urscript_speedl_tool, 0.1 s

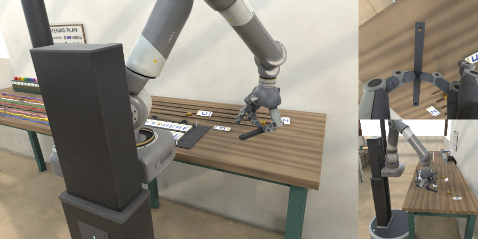R 288 452 954, -3 100 6, -51 -7 86, 10, tips 0 -19 158, 30 104 172, 0 14 160, -30 103 173. Base. Camera 1382, -2 38 92, 100 6 0

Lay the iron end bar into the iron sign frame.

speedl(in_tool([0.134, 0.125, -0.010, 0.00, -0.13, 1.61]), a=5)
rq_move(255)
set_thumb([0.000, 0.000, 0.000])
set_index([0.000, 0.000, 0.000])
set_middle([0.000, 0.000, 0.000])
set_ring([0.000, 0.000, 0.000])
set_base([0.000, 0.000, 0.00])
